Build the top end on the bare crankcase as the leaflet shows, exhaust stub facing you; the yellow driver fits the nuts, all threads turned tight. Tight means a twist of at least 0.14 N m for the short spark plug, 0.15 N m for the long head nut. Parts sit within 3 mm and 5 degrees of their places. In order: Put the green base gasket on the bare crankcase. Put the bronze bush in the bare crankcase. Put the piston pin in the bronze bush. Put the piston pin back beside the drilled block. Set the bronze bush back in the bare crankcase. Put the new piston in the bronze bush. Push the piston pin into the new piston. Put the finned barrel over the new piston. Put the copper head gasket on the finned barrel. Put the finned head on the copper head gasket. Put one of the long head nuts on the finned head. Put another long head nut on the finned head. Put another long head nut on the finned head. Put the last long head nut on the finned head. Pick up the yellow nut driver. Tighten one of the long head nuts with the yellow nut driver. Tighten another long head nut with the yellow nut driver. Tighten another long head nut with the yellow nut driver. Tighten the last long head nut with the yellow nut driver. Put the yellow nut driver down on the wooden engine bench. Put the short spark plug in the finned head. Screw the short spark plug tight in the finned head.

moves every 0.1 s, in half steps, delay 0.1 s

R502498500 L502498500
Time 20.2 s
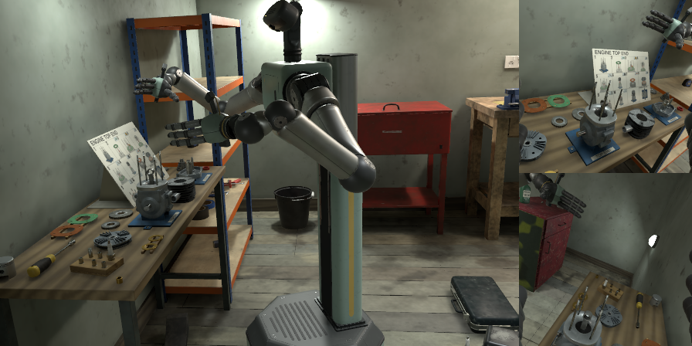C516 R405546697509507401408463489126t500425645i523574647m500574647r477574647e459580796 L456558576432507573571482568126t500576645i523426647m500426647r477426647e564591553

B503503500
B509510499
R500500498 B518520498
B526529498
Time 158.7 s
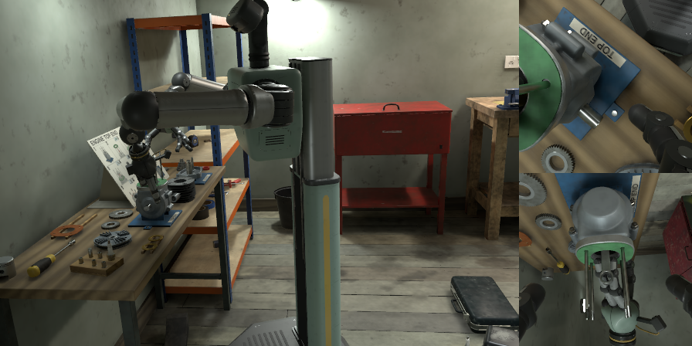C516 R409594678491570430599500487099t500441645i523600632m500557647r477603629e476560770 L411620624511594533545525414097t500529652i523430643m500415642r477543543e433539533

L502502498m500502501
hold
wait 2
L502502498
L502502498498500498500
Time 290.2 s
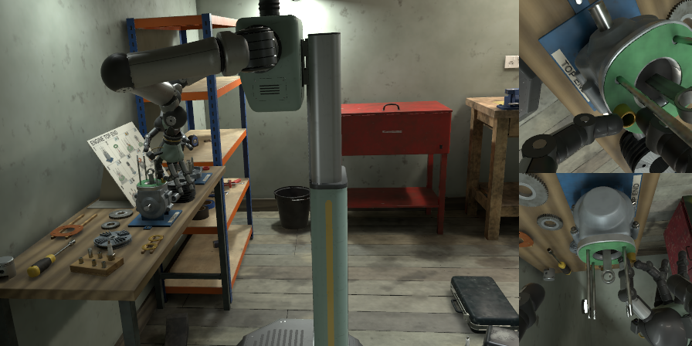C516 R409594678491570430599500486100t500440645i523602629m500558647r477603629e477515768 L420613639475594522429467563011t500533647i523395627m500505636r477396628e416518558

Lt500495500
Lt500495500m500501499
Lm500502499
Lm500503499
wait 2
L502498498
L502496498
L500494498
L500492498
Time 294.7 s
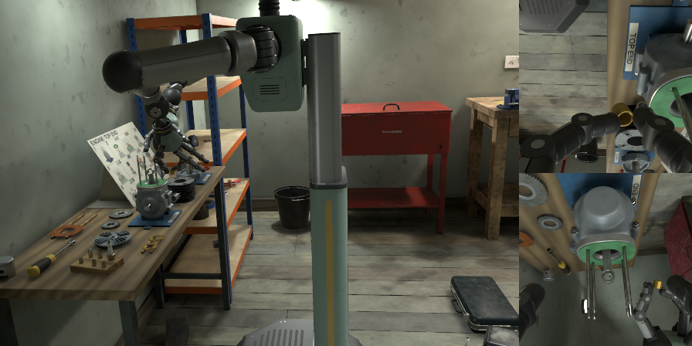C516 R409594678491570430599500486100t500440645i523602629m500558647r477603629e477515768 L430601627512591539401507515010t500532648i523395627m500504637r477396628e427517528

L489496485510474474500
L489496487510476474500e521504470
L488498489510476474500
L486498491510474472500
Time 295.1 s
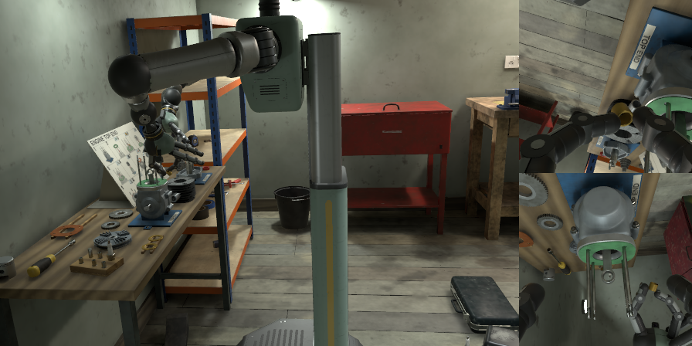C516 R409594678491570430599500486100t500440645i523602629m500558647r477603629e477516768 L427600625521585549403526497010t500532648i523395627m500504637r477396628e432518521

L483500492512474472500
L483502492512476474500
L483500492510476474500
L483500494510474474500
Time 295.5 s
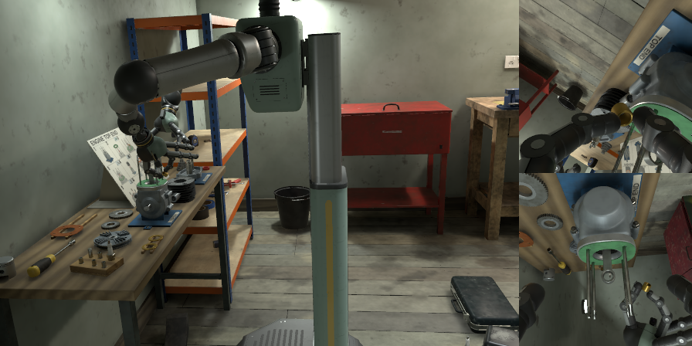C516 R409594678491570430599500486100t500440645i523602629m500558647r477603629e477516768 L423600624528575560413546482010t500532648i523395627m500504637r477396628e436522517

L483502494512474474500
L483500494512474474500
L481500494512476474500
L481502494510476474500
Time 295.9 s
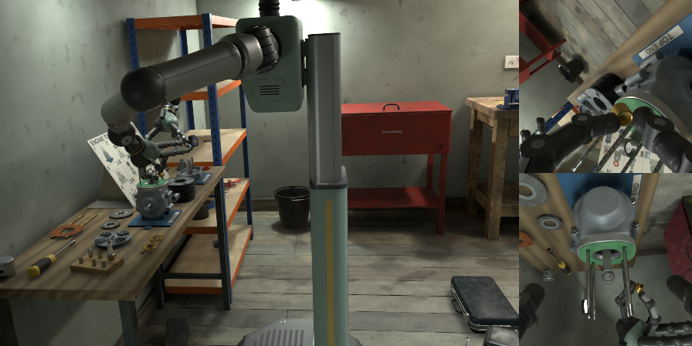C516 R409594678491570430599500486100t500440645i523602629m500558647r477603629e477516768 L419601623529564571429564472010t500532648i523395627m500504637r477396628e440526514

L482502496510474474500
L482500496512474474500
L482500496512474474500
L480500498510474474500
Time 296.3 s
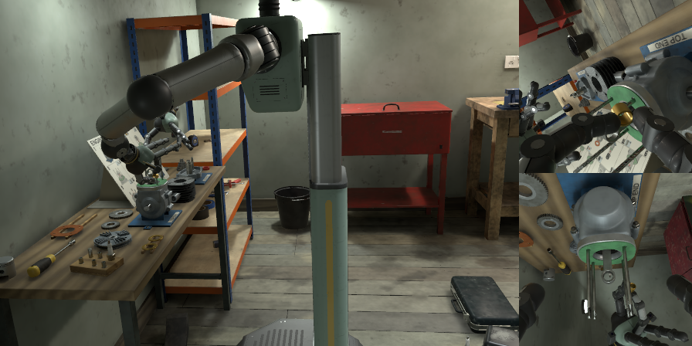C516 R409594678491570430599500486100t500440645i523602629m500558647r477603629e477516768 L414601623526552581450579466010t500532648i523395627m500504637r477396628e444530511

L482502500510476474500
L479502502512476474500
L478504505512474474500
L476504507510474474500
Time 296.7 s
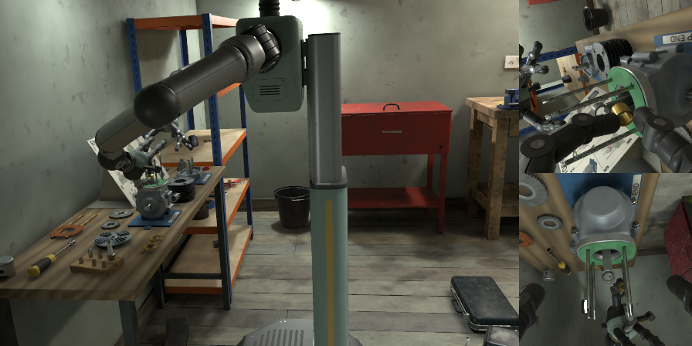C516 R409594678491570430599500486100t500440645i523602629m500558647r477603629e477516768 L409601623520540589474590465010t500532648i523395627m500504637r477396628e447536511

L475502509510476474500
L479502510509480479500
L484502507507484485500
hold
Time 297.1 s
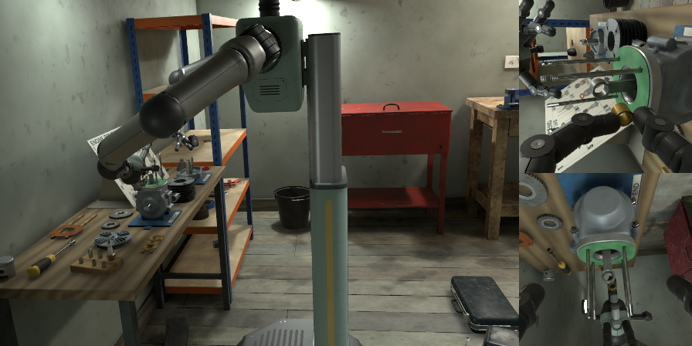C516 R409594678491570430599500486100t500440645i523602629m500558647r477603629e477516768 L404602625512532594494595468010t500532648i523395627m500504637r477396628e449541511

hold
hold
L502498500500500500500
L502498502
L502500509502500500500e492500507
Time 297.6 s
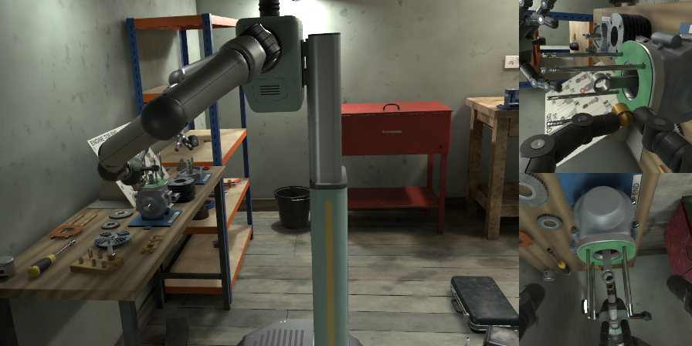C516 R409594678491570430599500486100t500440645i523602629m500558647r477603629e477516768 L404602625511531594496595469010t500532648i523395627m500504637r477396628e449541511

Re490492498 L505500515504500499500
L507500524506500499500
L508502530508500500500
L507502534508500500500
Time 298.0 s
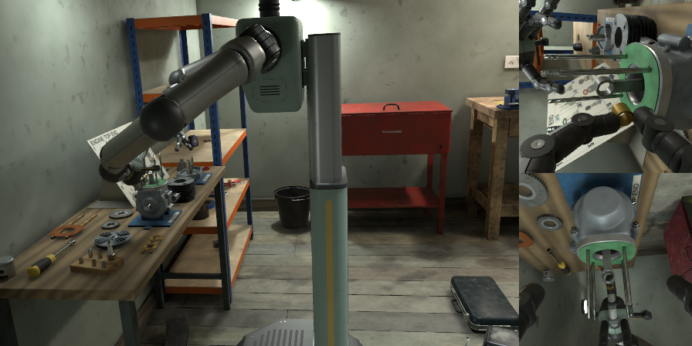C516 R409594678491571430599500487100t500440645i523602629m500558647r477603629e476514768 L404602629511528595496596472010t500532648i523395627m500504637r477396628e448543514

L506502530508500500500
L505500524
L505500515
L504498511
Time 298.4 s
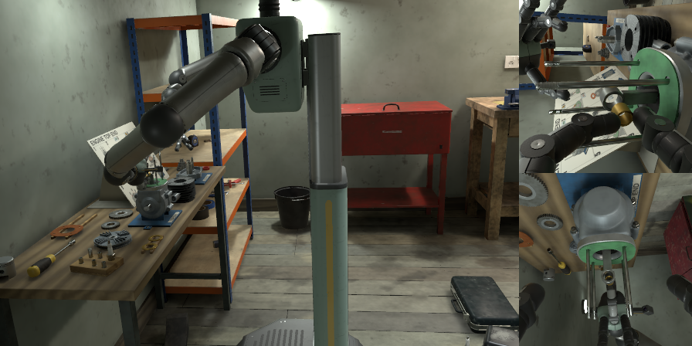C516 R409594678491570430599500486100t500440645i523602629m500558647r477603629e476514768 L405602636512523597496597477010t500532648i523395627m500504637r477396628e447547517

L505498507
hold
L502498500
hold
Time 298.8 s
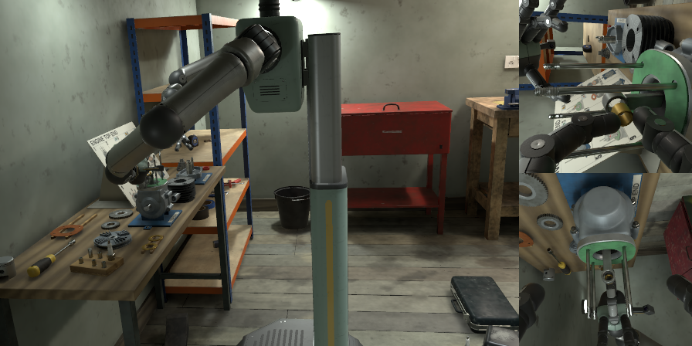C516 R409594678491570430599500486100t500440645i523602629m500558647r477603629e476514768 L405602637512523597496597477010t500532648i523395627m500504637r477396628e447547517

hold
hold
hold
L504498501
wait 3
L502498500
L502498502
L501500504
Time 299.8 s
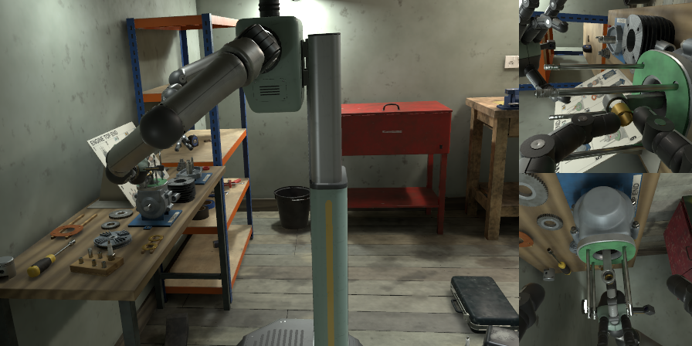C516 R409594678491570430599500486100t500440645i523602629m500558647r477603629e476514768 L406602637512523597496597477010t500532648i523395627m500504637r477396628e447547517

L501500504
hold
L502498500
hold
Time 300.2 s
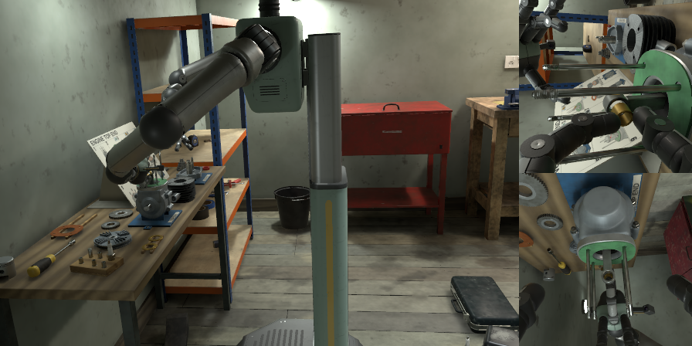C516 R409594678491570430599500486100t500440645i523602629m500558647r477603629e476514768 L405603638512523597496597477010t500532648i523395627m500504637r477396628e446547518

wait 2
L502498500
hold
L503498503
L503498503
L503498503
L501498504
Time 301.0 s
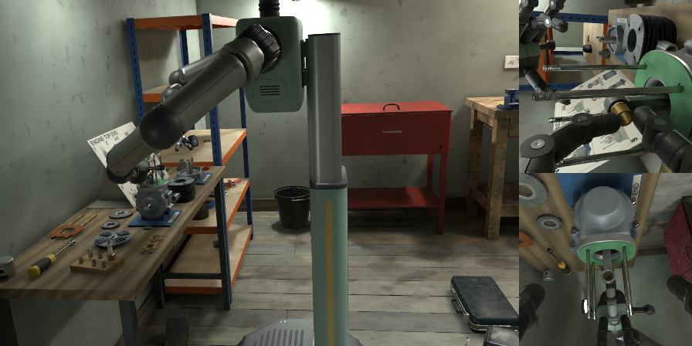C516 R409594678491570430599500486100t500440645i523602629m500558647r477603629e476514768 L406602639512523597496597477010t500532648i523395627m500504637r477396628e446548518

L501498504
L503498503
L503498503
L503498503
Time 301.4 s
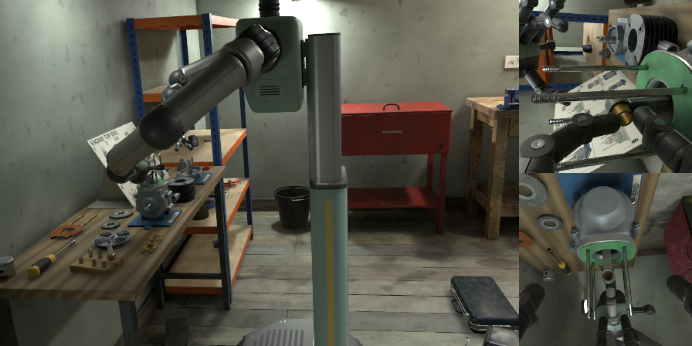C516 R409594678491570430599500486100t500440645i523602629m500558647r477603629e476514768 L406602640512523597496597477010t500532648i523395627m500504637r477396628e446548518

L503498503
L503498503
L501498504
hold
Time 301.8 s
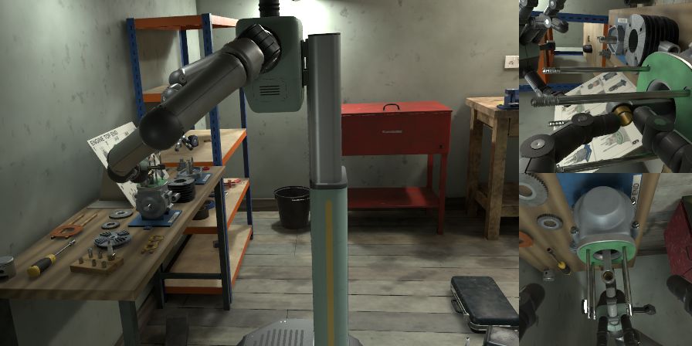C516 R409594678491570430599500486100t500440645i523602629m500558647r477603629e476514768 L406602641512523597496597477010t500532648i523395627m500504637r477396628e446548519

L502498502
hold
hold
Lt500499500m500495503
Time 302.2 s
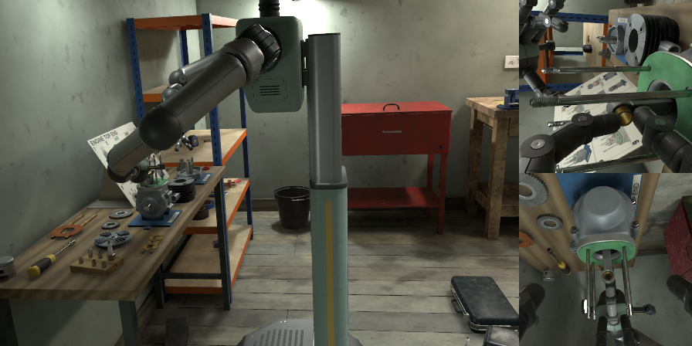C516 R409594678491571430599500486100t500440645i523602629m500558647r477603629e476514768 L406602641512524596496597477010t500532648i523395627m500504637r477396628e446548519

Lt500499500
Lt500499500m500495503
Lt500499500m500495503
Lt500499500m500495503
